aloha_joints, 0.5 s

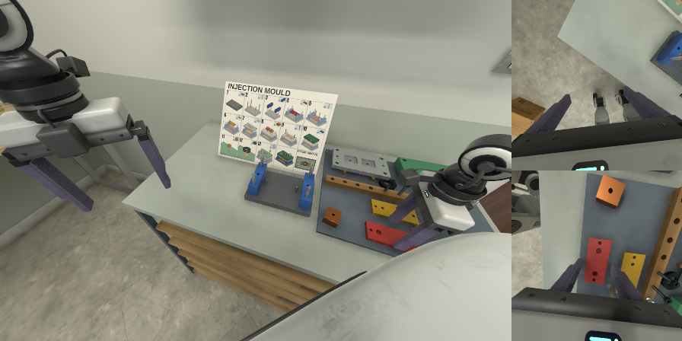R joints 83 124 -93 136 -94 81 -34, 188 -464 51, 0 0 -100, 72 -69 0, 70. L joints 108 31 -87 98 107 -100 69, 436 115 224, 0 0 -100, 0 -100 0, 128. Torso joints 375. Base. Camera 145 -32 487, 65 -28 -70, -39 -92 0
[1.880, 0.540, -1.512, 1.711, 1.868, -1.745, 1.208, 1.00, 1.445, 2.161, -1.620, 2.381, -1.635, 1.414, -0.586, 0.54, 0.375, 0.000, 0.000, 0.000]

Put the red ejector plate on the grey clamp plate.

[1.880, 0.540, -1.512, 1.712, 1.868, -1.745, 1.208, 1.00, 1.412, 2.135, -1.711, 2.366, -1.710, 1.318, -0.566, 0.54, 0.375, 0.000, 0.000, 0.000]
